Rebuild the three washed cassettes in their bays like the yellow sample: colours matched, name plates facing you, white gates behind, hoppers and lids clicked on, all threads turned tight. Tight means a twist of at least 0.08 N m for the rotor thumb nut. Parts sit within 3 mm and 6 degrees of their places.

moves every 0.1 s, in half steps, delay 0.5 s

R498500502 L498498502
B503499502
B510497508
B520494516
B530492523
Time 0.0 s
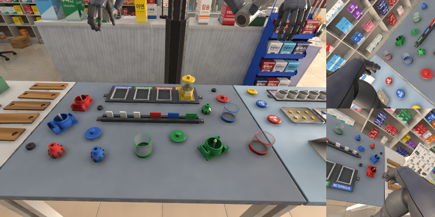C540 R435540447500600500467500406096t515488623i521606624m504606625r487607622l472604602e414537526 L610536409500600500533500594096t515512623i521394624m504394625r487393622l472396602e613533492

B538490529
R496502496 B545488534
B550487538
B552487541
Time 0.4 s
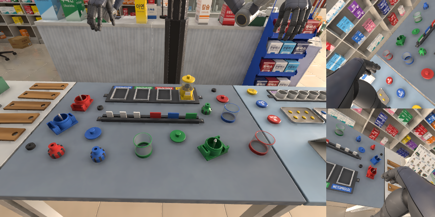C540 R435540442500600500469500405096t515488623i521606624m504606625r487607622l472604602e412537520 L612536409500600500531500595096t515512623i521394624m504394625r487393622l472396602e612533490

B553487542
L502498506 B553487541
B550487539
B545488535
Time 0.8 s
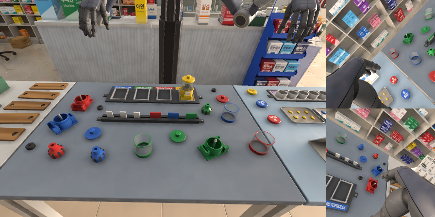C540 R436540416500600500479500402096t515488623i521606624m504606625r487607622l472604602e406537492 L615536401500600500521500598096t515512623i521394624m504394625r487393622l472396602e607533483

B539490530
B531492524
B522494518
B513496510
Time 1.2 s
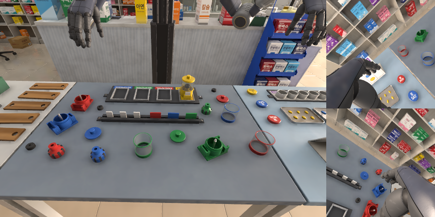C540 R441540386500600500492500400096t515488623i521606624m504606625r487607622l472604602e402537458 L621536394500600500508500600096t515512623i521394624m504394625r487393622l472396602e603533475

hold
hold
hold
hold
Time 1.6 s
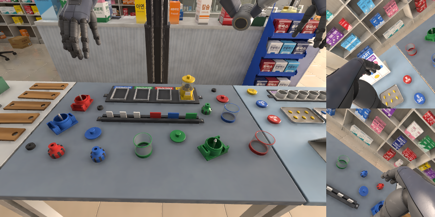C540 R446540368500600501500501400096t515488623i521606624m504606625r487607622l472604602e401537437 L625536390500600500500500600096t515512623i521394624m504394625r487393622l472396602e601533470

hold
hold
R498506502 L498504502
R497516506e500518500 L499514506e500518500
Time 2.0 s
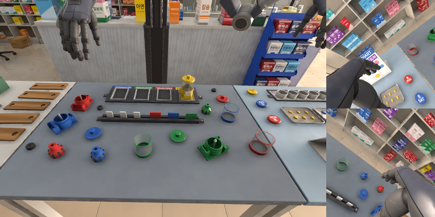C540 R447540368500600500500500400096t515488623i521606624m504606625r487607622l472604602e401537435 L625536391500600500500500600096t515512623i521394624m504394625r487393622l472396602e600533469

R497530506e498534498 L499530506e502534498
R500542502e500542498 L497542504e500544498
R500550500e503546505 L498550500e496546499
R498548502e501544504 L498546500e498542500
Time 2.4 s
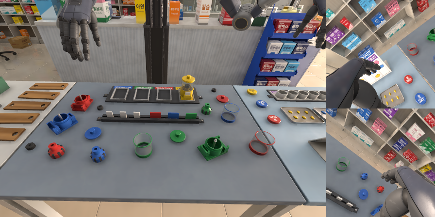C540 R447541367500600500500500400096t515488623i521606624m504606625r487607622l472604602e401538436 L625537390500600500500500600096t515512623i521394624m504394625r487393622l472396602e600533469

R497542504e500542502 L500540502e500540500
R497538504e500540498 L499536504e500540498
R498538502e500540498 L497538504e500542498
R498538502e500540498 L498538502e500540498
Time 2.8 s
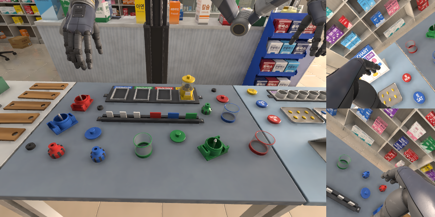C540 R447550367500600500500500400096t515488623i521606624m504606625r487607622l472604602e401547436 L625546390500600500500500600096t515512623i521394624m504394625r487393622l472396602e600542469

R500538502e500538498 L498538502e500538498
R500538502e500538498 L498536502e500538498
R498536502e500538498 L500534502e502538498
R498526502e498532491 L500526502e507532497
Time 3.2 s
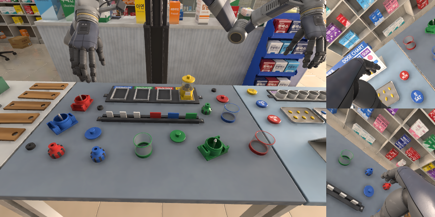C540 R446560367500600500500500400096t515488623i521606624m504606625r487607622l472604602e401556436 L625555390500600500500500600096t515512623i521394624m504394625r487393622l472396602e600551469

R498512502e498518491 L498512502e505518497
hold
R499500504 L497498504
hold
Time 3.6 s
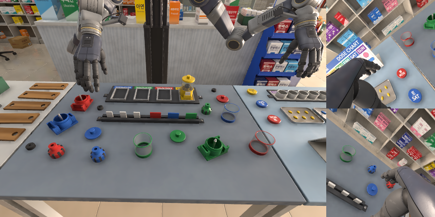C540 R447568367500600500500500400096t515488623i521606624m504606625r487607622l472604602e401565436 L625564390500600500500500600096t515512623i521394624m504394625r487393622l472396602e600560469

hold
hold
E490503
E472510
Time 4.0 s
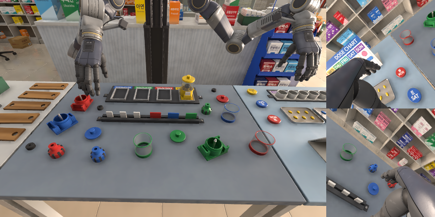C540 R447570367500600500500500400096t515488623i521606624m504606625r487607622l472604602e401567435 L625566390500600500500500600096t515512623i521394624m504394625r487393622l472396602e600562469

E456515
E457515
hold
hold
hold
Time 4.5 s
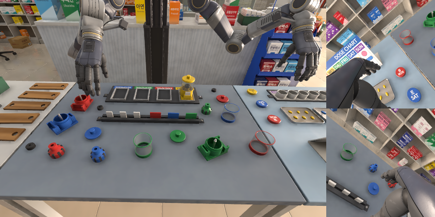C540 R447570367500600500500500400096t515488623i521606624m504606625r487607622l472604602e401567435 L625566390500600500500500600096t515512623i521394624m504394625r487393622l472396602e600562469

hold
hold
hold
hold
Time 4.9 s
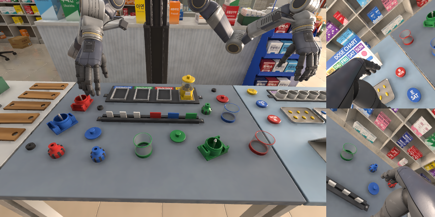C540 R447570367500600500500500400096t515488623i521606624m504606625r487607622l472604602e401567435 L625566390500600500500500600096t515512623i521394624m504394625r487393622l472396602e600563469

hold
Ri501500500r500494501l500499500
Ri502500500m501500500r500467498l502482507
Rm502500500r502438474l505451500
Ri502500500m502500500r502445453l507438474
Rr503470452l505457455
Rl503484459
Rl500499480
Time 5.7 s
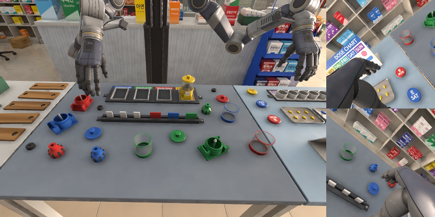C540 R447570367500600500500500400096t515488623i522605624m504606625r487603622l472603603e401567435 L625566390500600500500500600096t515512623i521394624m504394625r487393622l472396602e600563469

hold
R494502504500506500500t500507501i500490501m500492500r500501496l500501498 L488496502500502500500
R482506510500520500500t500512501i500485501m500488500 L470494502500508500500
R470510518500538500500t500512501m500488500 L446492502500514500500
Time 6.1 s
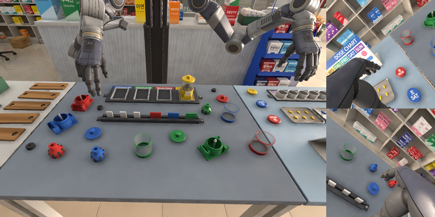C540 R447570367500600500500500400096t515488623i524605624m506606625r490540574l478538572e401567435 L625566390500600500500500600096t515512623i521394624m504394625r487393622l472396602e600563469

R458514524500554500500t500506500i500496500m500495500 L422490500498518500500
R452518528498562500500t500505500i500499500m500495500 L408488500500522500500
R450520528500566500500t500508501i500496500r500500499l501500499e510514512 L404488502500524500500
R456518526500560500500t500502500i500499500m500498500l501500500e500502504 L414488502500522500500
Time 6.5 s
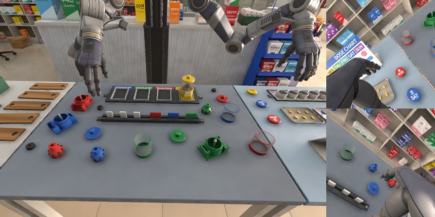C540 R446570368500600500496500400094t515492624i524599626m506602625r490540568l478539560e402568436 L623566390500600500501500600096t515512623i521394624m504394625r487393622l472396602e600563469

R472512516498544500500m500499500e466472490 L438492502500516500500
R478508512500532500500e414418476 L456494500500512500500
R474510514502530500500e412404476 L460494502500510502500
R472512516502530500500e438416482 L460494502500510502500
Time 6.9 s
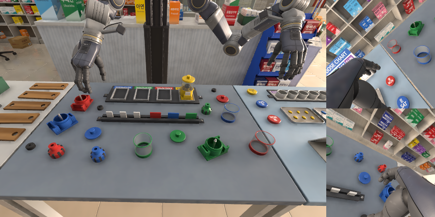C540 R437574373500600500456500410075t515502624i524591625m506592625r490541566l478539560e404572439 L606564390500600500516500599096t515512623i521394624m504394625r487393622l472396602e597566467

R470514520502540500500e446406478 L462494502500510500500
R458518526502556500500e452392474 L462494502500510500500
R450522528500566500500e464400480 L472496502
R450522528500568498500e480422486 L488498502500502500500
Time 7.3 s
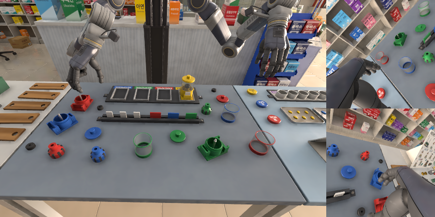C540 R430577376500600499429499429072t515503624i524590626m506591625r490541566l479539560e391559436 L593562390500600500528500596096t515512623i521394624m504394625r487393622l472396602e596567465

R452524528500568498500e488450494
R454528528500566500500e492468498
R464532522500550500500e496478498
R478534512500528500500e498488498
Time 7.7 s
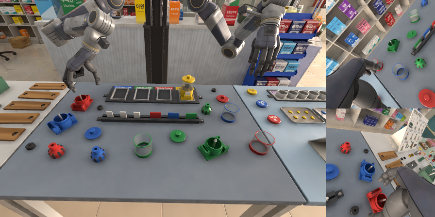C540 R422581381499600500409499459072t515503624i524590626m506591625r490541566l479539560e380538432 L584561390500600500535500594096t515512623i521394624m504394625r487393622l472396602e595567463

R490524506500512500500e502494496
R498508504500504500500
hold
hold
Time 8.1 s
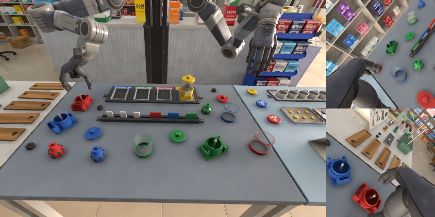C540 R412587387500600500400500508072t515503624i524590626m506591625r490541566l479539560e378529431 L584561390500600500535500594096t515512623i521394624m504394625r487393622l472396602e595567463

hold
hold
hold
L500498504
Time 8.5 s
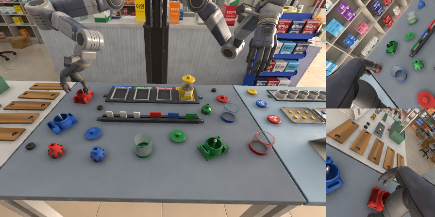C540 R409591388500600500401500517072t515503624i524590626m506591625r490541566l479539560e378528431 L584561390500600500535500594096t515512623i521394624m504394625r487393622l472396602e595567463

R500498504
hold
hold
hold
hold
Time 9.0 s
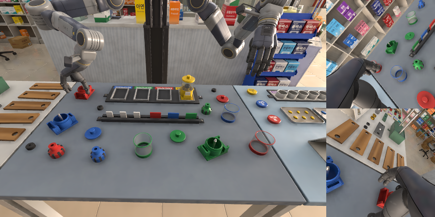C540 R410591388500600500401500517072t515503624i524590626m506591625r490541566l479539560e378528431 L584561390500600500535500594096t515512623i521394624m504394625r487393622l472396602e595567463

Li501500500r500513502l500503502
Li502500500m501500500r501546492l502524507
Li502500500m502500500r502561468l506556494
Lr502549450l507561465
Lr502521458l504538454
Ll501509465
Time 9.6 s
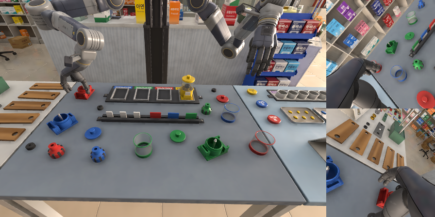C540 R410591388500600500401500516072t515503624i524590626m506591625r490541566l479539560e378528431 L584561390500600500535500594096t515512623i521394624m504394625r487393622l472396602e595567463

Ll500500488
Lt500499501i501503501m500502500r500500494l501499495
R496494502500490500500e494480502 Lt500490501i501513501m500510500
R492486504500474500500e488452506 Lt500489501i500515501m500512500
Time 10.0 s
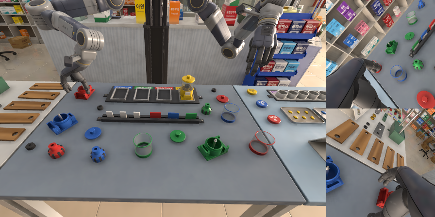C540 R410591388500600500401500516072t515503624i524590626m506591625r490541566l479539560e378528431 L584561390500600500535500594096t515512623i523394624m506394625r490459582l478460584e595567463

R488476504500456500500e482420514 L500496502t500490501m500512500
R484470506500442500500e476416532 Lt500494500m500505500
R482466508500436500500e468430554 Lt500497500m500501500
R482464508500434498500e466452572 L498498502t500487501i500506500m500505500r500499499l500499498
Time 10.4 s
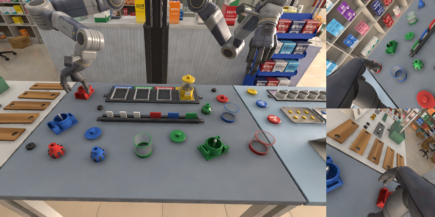C540 R410591388500600500401500515072t515503624i524590626m506591625r490541566l479539560e378527432 L584561390500600500535500594096t515511623i524396625m506395625r490460568l479462561e595567463

R482464506500432498500e466464586 Lt500497500i500501500m500501500r500499500l500499500
R482464506500432500500e470464592 Lt500501500i500499500m500501500
R482464506498432500500e478460600 L500496502t500505499r500500501l500500501
R482466506498432500500e484462608 Li500498500
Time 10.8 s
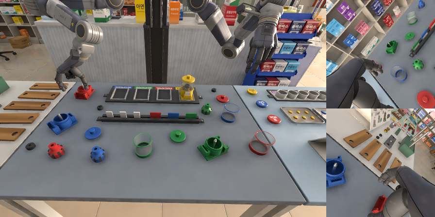C540 R407586389500600500402500479072t515503624i524590626m506591625r490541566l479539560e372510439 L584561390500600500535500594075t515499624i524410625m506408625r490460566l479461560e595567463

R482466506500432500500e492474606
R482466506500432498500e496496604 L500498502
R482468504500434498500e502494586 Le506494504
R484468504500438500500e506498564 L500498502
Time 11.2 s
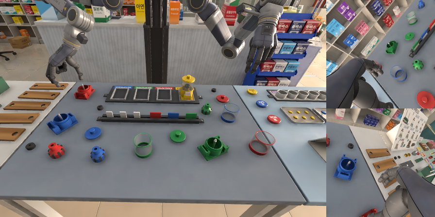C540 R403578390500600500426500433072t515503624i524590626m506591625r490541566l479539560e365501460 L584560390500600500535500594070t515495625i524411626m506409625r490459566l479460560e595567463

R484468504500442500500e504508550 Le510492508
R484470504498442500500 L500498502
R486472506498444500500 Le510490508
R490478506500454500500
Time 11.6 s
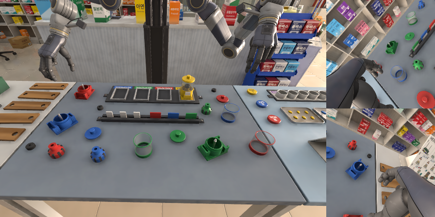C540 R399571391501600501469501405072t515503624i524590626m506591625r490541566l479539560e365497481 L584560390500600500535500594072t515497624i524410626m506409625r490460566l478461560e596567463

R494484504500466500500 L496498502
R496490502500482500500 L476506504500506500500
R500496502500494500500 L450514508500514500500
L424514510500522500500
